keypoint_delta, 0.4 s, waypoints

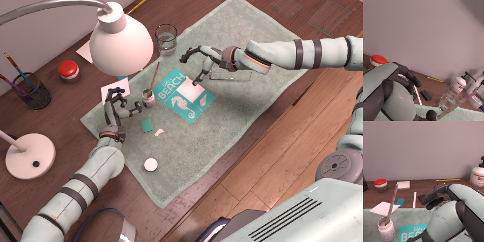R 26 729 475, -66 70 -28, -39 0 92, 68, tips 12 -2 105, 18 79 106, 3 79 105. L -133 744 403, 66 22 72, 74 -1 -67, 28, tips 13 -11 90, 13 -68 92, 5 -36 62. Camera 1658, 0 92 40, 100 0 0

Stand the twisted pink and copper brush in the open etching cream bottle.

R501500500497500504501500496t500500500i500500500m500500500 L500451455480554498468553498t500500500i500500500m500500500
